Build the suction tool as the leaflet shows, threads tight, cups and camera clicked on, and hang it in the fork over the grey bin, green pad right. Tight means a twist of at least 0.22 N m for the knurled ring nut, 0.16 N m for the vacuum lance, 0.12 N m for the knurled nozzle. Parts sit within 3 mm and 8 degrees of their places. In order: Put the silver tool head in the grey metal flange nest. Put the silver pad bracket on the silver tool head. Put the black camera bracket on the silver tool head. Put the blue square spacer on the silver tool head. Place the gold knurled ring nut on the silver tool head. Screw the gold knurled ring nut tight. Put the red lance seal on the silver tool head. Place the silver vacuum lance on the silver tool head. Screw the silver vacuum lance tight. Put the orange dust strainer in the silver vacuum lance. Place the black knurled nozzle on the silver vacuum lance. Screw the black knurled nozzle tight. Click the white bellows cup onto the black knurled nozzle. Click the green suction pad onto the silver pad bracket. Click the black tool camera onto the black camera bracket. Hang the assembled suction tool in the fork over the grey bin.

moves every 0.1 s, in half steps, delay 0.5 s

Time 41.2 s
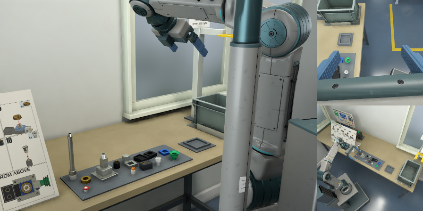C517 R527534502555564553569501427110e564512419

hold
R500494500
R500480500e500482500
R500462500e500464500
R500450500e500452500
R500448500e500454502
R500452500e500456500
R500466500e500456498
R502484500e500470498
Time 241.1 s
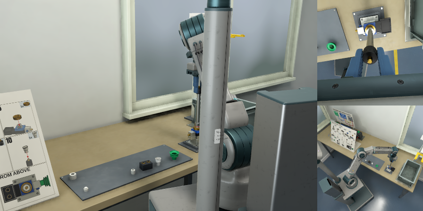C517 R548591600500600500593500536024e531521515

hold
R500500500500502500515
R500500500500502500510
hold
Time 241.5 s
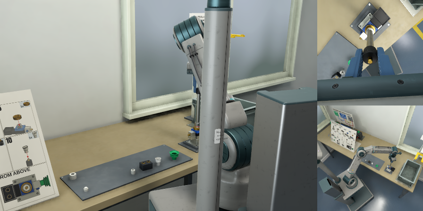C517 R548591600500600500599500489025e528523515

hold
hold
hold
R500492500500496500500
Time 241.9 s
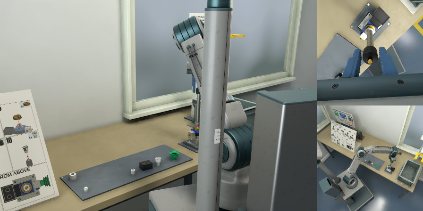C517 R548591600500600500599500488034e528523515

R500480500500492500500
R500462500500484500500
R500452498500478500500
R496454493501478502500
R488468483500480508500
R475492467503474515500
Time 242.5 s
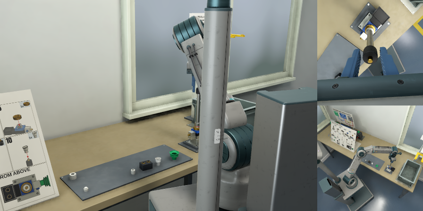C517 R548590600500600500600500490034e528522515

R468514455505466520504
R460530443509458523500
R457542438510454525500
R455552438510452525500
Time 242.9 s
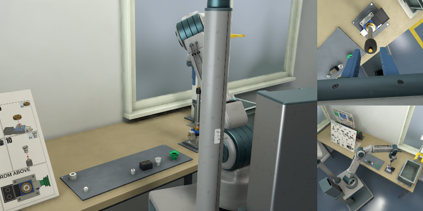C517 R547581599498600500600502505034e530519513

R455556440512454526500
R455560440516454527500
R455562440519456525500
R457564438521456526500
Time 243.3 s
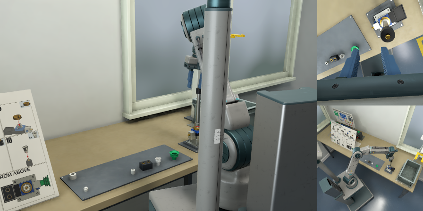C517 R539587588482598503593516532038e534511502

R455566438523456524500
R455570440525458525500
R453570439527458525500
R453574439529458524500e504508519
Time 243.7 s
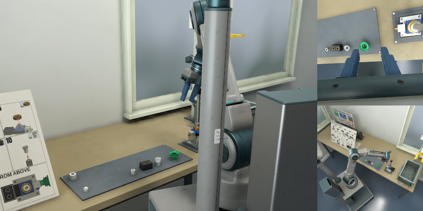C517 R530599576464593504575526561038e540507495

R455576440531460524500
R453576441532464522500
R455576446532466522500
R461568456527472517500
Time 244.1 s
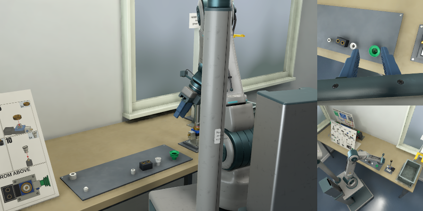C517 R521612564447585506549524584038e543506494

R467558465521480513500
R476542480515488508500
R486528490507494504500
R494512499
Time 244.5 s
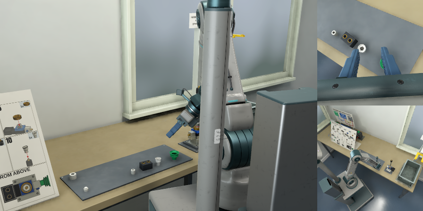C517 R512628552433574508523510597038e543509502

hold
hold
R492504500
R483512502
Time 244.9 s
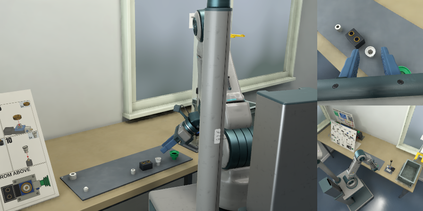C517 R507637548428568509513500599038e542515511

R475526502502498500500
R475538502
R483540502
R492534500
R500524500
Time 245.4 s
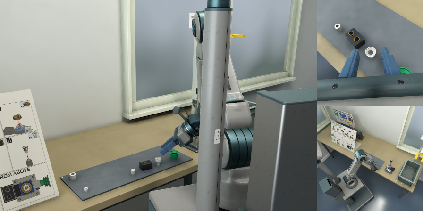C517 R506638547427568509513500599038e541516512

R502516500
R500508500
R500502500
hold
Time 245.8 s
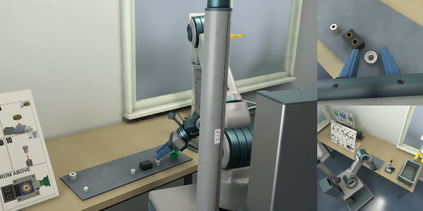C517 R501645548427568509512500599038e538522518

R500500500500500500462
hold
hold
hold
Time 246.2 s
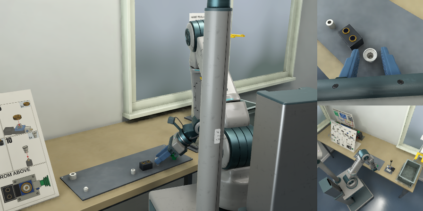C517 R501648548427568509512499599038e538523520

hold
hold
R500486500
R502472500
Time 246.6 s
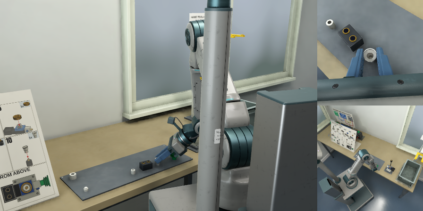C517 R501648548427568509512500599022e538523520

R505452503498504500500
R514440510499508498500
R528422521497516495500
R542410529496522493500
R553404537496530491500
R559406543496534491500
R562412548498538491500
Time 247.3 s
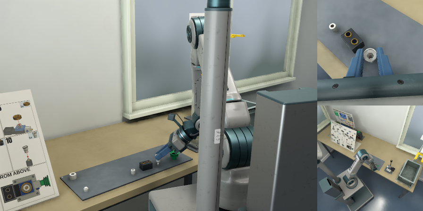C517 R502641549428568510514500599022e540517513

R566416551498538493500
R566418551499540494500
R566420551501540496500
R564424550502540499500
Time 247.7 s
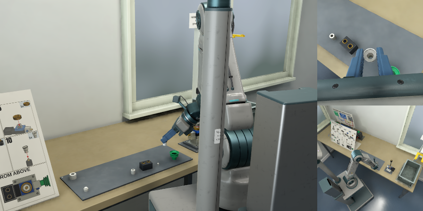C517 R511624555434572520530501595022e546505495

R565426553502540499500
R565428555504540501500
R565428555506540501500
R564432557507540504500
